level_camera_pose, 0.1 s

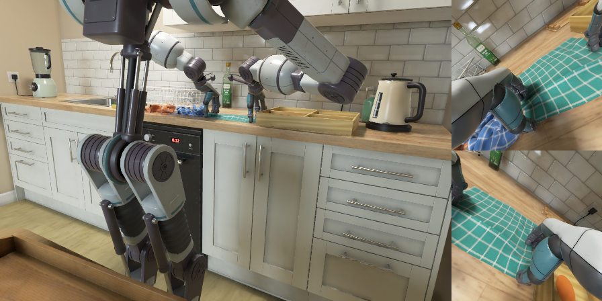R 146 198 1392, 1 100 0, 48 0 88, 73, tips 22 14 153, 30 107 154, 6 108 154. L -72 198 1511, -1 100 1, -47 1 -88, 58, tips 22 -17 153, 30 -94 154, 6 -96 154. Base. Camera 1128, 1 25 97, 100 -3 0
R536550598501600500548500588073t500500500i500500500m500500500 L482550628499600501453501412058t500500500i500500500m500500500 B500500500

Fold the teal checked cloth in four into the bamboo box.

R537549598500600500548500588074t500499500 L482549628499600501453501412055t500498500
